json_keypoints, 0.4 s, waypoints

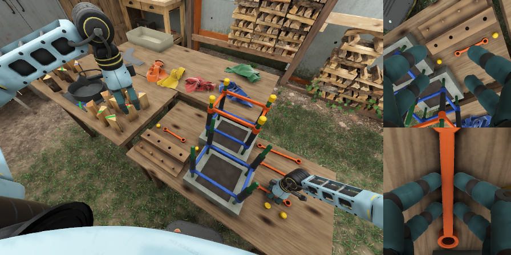R 384 -341 15, 0 0 -100, -93 36 0, 10, tips 19 -12 131, 19 14 131, -19 14 131, -19 -12 131. L 433 288 463, 0 0 -100, 78 63 0, 40, tips 19 28 131, 19 -28 131, -19 -28 131, -19 28 131. Base. Camera 126 16 798, 59 12 -80, 20 -98 0
{"right": {"points": [383.7, -341.4, 135.0, 398.0, -346.6, 15.0, 370.1, -335.8, 14.9], "thumb": [18.6, -12.4, 130.7], "index": [18.6, 13.7, 130.8], "middle": [-18.6, 13.7, 130.9], "ring": [-18.6, -12.3, 131.3]}, "left": {"points": [432.6, 288.5, 582.9, 456.1, 307.0, 462.8, 409.2, 269.2, 462.9], "thumb": [18.5, 28.2, 131.2], "index": [18.6, -28.2, 131.1], "middle": [-18.6, -28.1, 131.0], "ring": [-18.6, 28.0, 131.0]}, "base": [0.0, 0.0, 0.000]}

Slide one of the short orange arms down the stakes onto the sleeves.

{"right": {"points": [383.9, -342.5, 168.1, 393.3, -345.6, 48.1, 374.4, -339.0, 48.1], "thumb": [18.6, -4.7, 127.3], "index": [18.6, 1.4, 125.4], "middle": [-18.6, 1.1, 125.5], "ring": [-18.6, 2.0, 125.2]}, "left": {"points": [432.9, 288.1, 582.9, 456.4, 306.7, 462.8, 409.4, 268.8, 462.9], "thumb": [18.5, 27.6, 131.4], "index": [18.6, -28.3, 131.1], "middle": [-18.6, -28.2, 130.9], "ring": [-18.6, 28.0, 130.9]}, "base": [-0.1, 0.0, 0.000]}
